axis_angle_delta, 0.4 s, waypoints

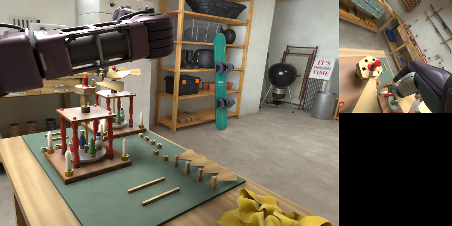R 521 -79 312, 19 4 -98, 4 100 4, 2, tips 13 29 105, 13 49 106, 6 38 55, -9 35 48, -18 34 44. Base. Camera -209 -584 422, 91 32 -26, 34 -94 6

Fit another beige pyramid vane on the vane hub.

position: -3.6 1.9 0.5; rotation: 0.33 -0.04 0.94 2.3; gripper: 0.0; thumb: 0.1 0.9 -0.3; index: 0.1 -0.8 -0.2; middle: 0.0 0.0 0.0; ring: 0.0 0.0 0.0; little: 0.0 0.0 0.0
base: 0.0 0.0 0.0
